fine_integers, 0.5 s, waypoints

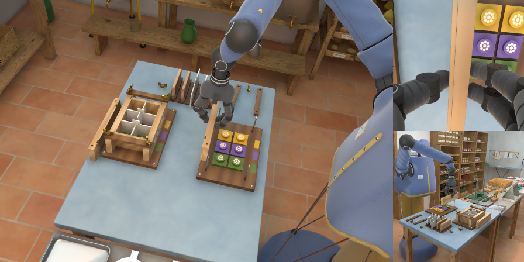R 618 7 168, 1 0 -100, -98 -18 -1, 17, tips 0 -20 176, 15 19 177, -15 19 178. Base. Camera 421 877 1108, 18 -64 -75, -93 -37 9
61805,728,16845,-24073,20078,-51,1675,0,-1982,17576,1517,1947,17741,-1517,1938,17755,0,0,0

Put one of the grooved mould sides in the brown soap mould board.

49247,-3140,18629,-24045,20227,3,230,0,-675,17042,1517,878,17360,-1517,909,17393,-1,-2,1
